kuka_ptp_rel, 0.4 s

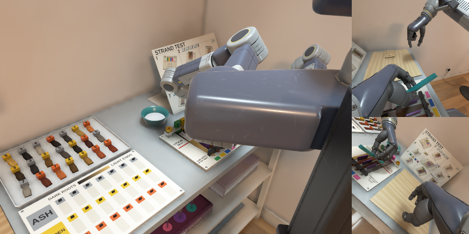R joints -34 63 44 68 -7 -101 -62, 589 -12 147, -1 0 -100, 47 88 0, 21, tips 15 22 125, 15 72 126, 6 43 74, -10 40 66, -21 39 59. L joints -11 101 126 82 -76 -100 -93, 473 185 110, -37 -52 -77, -80 60 -2, 9, tips 15 -33 124, 24 -56 126, 6 -57 125, -11 -43 56, -22 -42 51. Torso joints 541. Base. Camera -406 243 692, 82 10 -56, 14 -99 3

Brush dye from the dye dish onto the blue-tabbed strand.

R: PTP_REL {A1 -0.02, A2 0.10, A3 -0.05, A4 0.05, A5 -0.05, A6 -0.11, A7 0.07}
R: GRIP(20.6)
L: PTP_REL {A1 4.32, A2 3.93, A3 -2.66, A4 -2.50, A5 -3.51, A6 -2.95, A7 2.88}
L: GRIP(0.0)
SET_torso({t1 -1.0})
